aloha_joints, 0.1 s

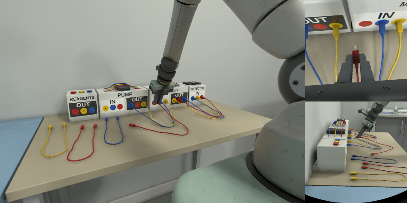R joints -1 39 -9 104 49 11 -51, 662 -52 863, 50 0 -87, 1 -100 0, 12. Torso joints 498. Camera -57 323 1072, 87 -42 -25, -44 -90 1
[-0.017, 0.681, -0.155, 1.822, 0.856, 0.184, -0.896, 0.11, 0.498]

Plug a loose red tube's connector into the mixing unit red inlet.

[0.020, 0.735, -0.130, 1.780, 0.913, 0.154, -0.948, 0.00, 0.498]
